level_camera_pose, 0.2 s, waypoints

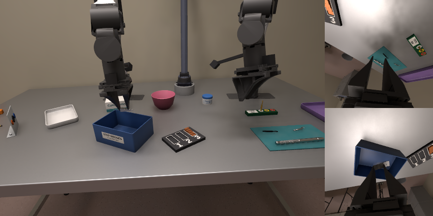R -134 233 532, 4 99 -14, 100 -4 4, 24. L 243 224 541, 11 96 -26, 83 6 56, 30. Camera 332, -2 42 91, 100 5 0
R467558383504599486600496504024 L561556385511596474583506556030

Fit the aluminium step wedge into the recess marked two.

R469557382505599486598497518022 L561556385511596474583506556029
